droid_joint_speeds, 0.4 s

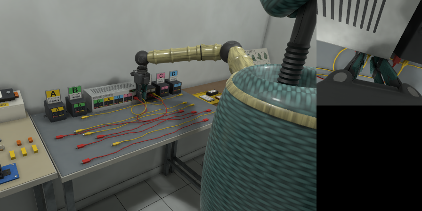R joints 117 70 54 90 -81 -80 46, 728 -597 55, 0 0 -100, -48 -87 0, 17. Torso joints 566. Base. Camera 113 577 598, 36 -84 -41, -91 -42 6

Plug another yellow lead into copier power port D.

[0.08, 0.00, 0.00, 0.02, 0.02, -0.07, 0.02, 0.85, 0.000, 0.000, 0.000, 0.000]
